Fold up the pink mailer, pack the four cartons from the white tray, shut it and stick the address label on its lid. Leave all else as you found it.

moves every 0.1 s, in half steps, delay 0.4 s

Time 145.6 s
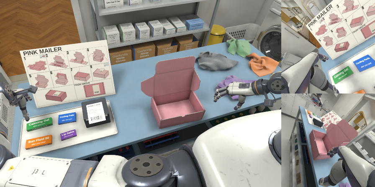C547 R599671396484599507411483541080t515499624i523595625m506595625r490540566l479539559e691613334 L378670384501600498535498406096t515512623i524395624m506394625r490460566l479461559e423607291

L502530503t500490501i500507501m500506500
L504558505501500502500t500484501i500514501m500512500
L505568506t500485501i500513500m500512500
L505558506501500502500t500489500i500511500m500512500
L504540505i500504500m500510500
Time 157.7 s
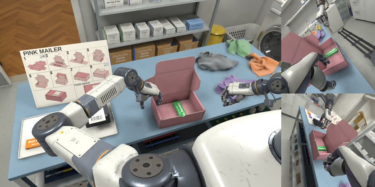C547 R599671396484598507411483541000t515542624i524550625m506550625r490540561l479540555e691612334 L510675395500600500408500462059t515490624i523416625m506416625r490460567l479461560e439622322

L369500468498452501500
L366500468500452500500
L365500466500452500500
L365500466500452500500
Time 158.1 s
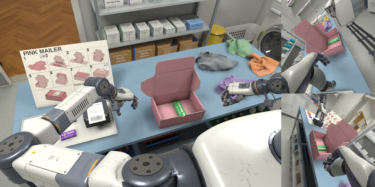C547 R599671396484598507411483541000t515541624i524550625m506550625r490541560l479541554e692613334 L482675386500600501420501440059t515490624i523416625m506416625r490460567l479461560e427615301

L366500468500452500500
L366500468500450500500
L366502468498452501500
L366502468498452501500
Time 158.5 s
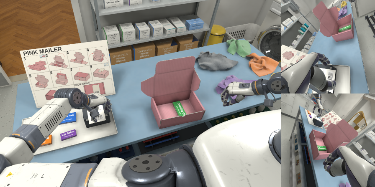C547 R599671396484598507411483541000t515541624i524550625m506550625r490541560l478540555e692613334 L455675380500600500444500417059t515490624i523416625m506416625r490460567l479461560e422608283

L370504467500454500500
L374506469501454502500
L389518472501460502500
L406532477498466501500
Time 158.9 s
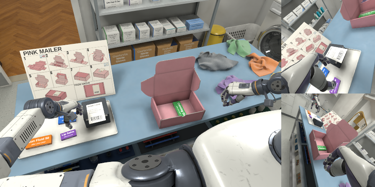C547 R599671396484598507411483541000t515541624i524550625m506550625r490541560l478540555e691613334 L427675373501600500476500403059t515490624i523416625m506416625r490460567l479461560e421601272

L422540482498472501500
L436538486498476501500
L456530489501484502500
L471518492501490502500
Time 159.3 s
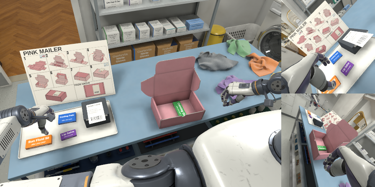C547 R599671396484598507411483541000t515541624i524550625m506550625r490541560l478540555e691613334 L402676366501600501507501400059t515490624i523416625m506416625r490460567l479461560e421598268

L485510494501494502500
L493504498
hold
L498500501
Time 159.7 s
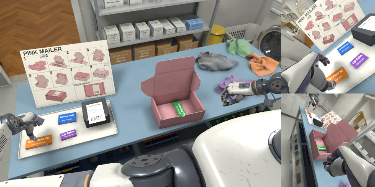C547 R599672396484599507411483541000t515541624i524550625m506550625r490541560l478540555e691613334 L389684363501600500524500403059t515490624i523416625m506416625r490460567l479461560e421601271

hold
hold
L500532500t500502500i500498500m500498500e499508516
L498560501497500500500t500504500i500497500m500497500
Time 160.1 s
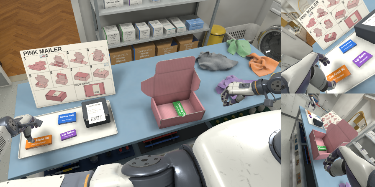C547 R599671396484599507411483541000t515541624i524550625m506550625r490541560l478540555e691613334 L386685362500600501527501404059t515490624i523416625m506416625r490460567l479461560e421602271

L500570503
L498560501
L500550500
L500538500
L500524497
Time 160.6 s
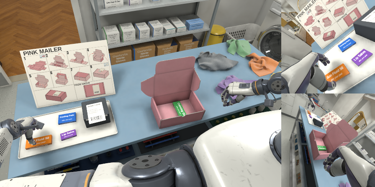C547 R600671396484598507411483541000t515541624i524550625m506550625r490541560l478540555e691612334 L386691363500600500527500404063t515492624i523414625m506414625r490460567l479461560e421604274

hold
hold
hold
Lt500494500i500506500m500505500
